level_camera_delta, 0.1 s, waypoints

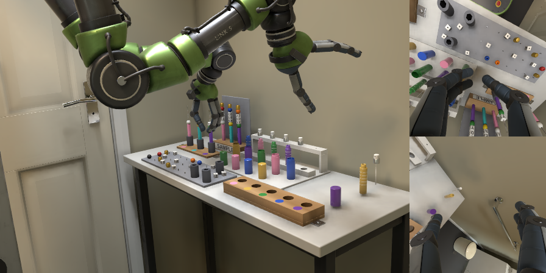R 267 116 927, 77 58 26, 61 -79 -5, 126, tips 0 -75 146, 12 74 147, -12 74 147. L -13 284 1292, 0 100 0, -80 0 60, 15, tips 0 17 145, 12 -16 146, -12 -16 146. Base. Camera 416, -2 24 97, 100 7 0

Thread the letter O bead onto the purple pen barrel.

R500500501i500500500m500500500 L501519459499500500499t500500500i500500500m500501500 B500500500
